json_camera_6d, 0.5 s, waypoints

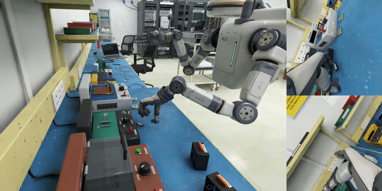R 7 -321 923, -52 32 -79, -85 -7 53, 96, tips 15 -12 123, 21 106 124, 4 106 125, -13 107 122, -28 104 102. L 16 114 771, -27 95 14, 72 29 -63, 30, tips 16 -16 107, 16 -78 107, 6 -43 74, -10 -40 66, -22 -39 60. Camera 428, 2 -93 -38
{"right": {"position": [0.007, -0.321, 0.923], "rotation": [-0.115, -0.944, -0.311, -0.846, -0.071, 0.528], "gripper": 0.096, "thumb": [0.015, -0.012, 0.123], "index": [0.021, 0.106, 0.124], "middle": [0.004, 0.106, 0.125], "ring": [-0.013, 0.107, 0.122], "little": [-0.028, 0.104, 0.102]}, "left": {"position": [0.016, 0.114, 0.771], "rotation": [0.642, 0.073, 0.763, 0.718, 0.293, -0.632], "gripper": 0.030, "thumb": [0.016, -0.016, 0.107], "index": [0.016, -0.078, 0.107], "middle": [0.006, -0.043, 0.074], "ring": [-0.010, -0.040, 0.066], "little": [-0.022, -0.039, 0.060]}}

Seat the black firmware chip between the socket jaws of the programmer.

{"right": {"position": [0.007, -0.321, 0.923], "rotation": [-0.115, -0.943, -0.311, -0.846, -0.071, 0.528], "gripper": 0.096, "thumb": [0.015, -0.012, 0.123], "index": [0.021, 0.106, 0.124], "middle": [0.004, 0.106, 0.125], "ring": [-0.013, 0.107, 0.122], "little": [-0.028, 0.104, 0.102]}, "left": {"position": [0.011, 0.125, 0.772], "rotation": [0.642, 0.074, 0.763, 0.717, 0.294, -0.632], "gripper": 0.030, "thumb": [0.016, -0.016, 0.107], "index": [0.016, -0.078, 0.107], "middle": [0.006, -0.043, 0.074], "ring": [-0.010, -0.040, 0.066], "little": [-0.021, -0.039, 0.060]}}
